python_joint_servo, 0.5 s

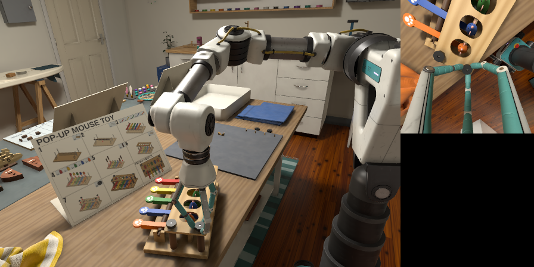R joints 100 -6 -110 76 -77 72 77, 451 207 106, 0 -1 -100, -100 -3 0, 21, tips 0 -17 199, 16 6 199, -13 10 198. Torso joints 337. Base. Camera 313 690 612, 23 -87 -44, -97 -23 -4
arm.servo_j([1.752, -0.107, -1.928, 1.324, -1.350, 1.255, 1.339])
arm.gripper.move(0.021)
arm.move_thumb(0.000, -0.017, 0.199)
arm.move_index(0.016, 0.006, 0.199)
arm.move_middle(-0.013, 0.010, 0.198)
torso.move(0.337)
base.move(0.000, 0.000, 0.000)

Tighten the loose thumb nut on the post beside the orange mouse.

arm.servo_j([1.770, -0.111, -1.952, 1.323, -1.319, 1.235, 1.863])
arm.gripper.move(0.006)
arm.move_thumb(0.000, 0.001, 0.192)
arm.move_index(-0.010, -0.002, 0.189)
arm.move_middle(0.002, -0.009, 0.190)
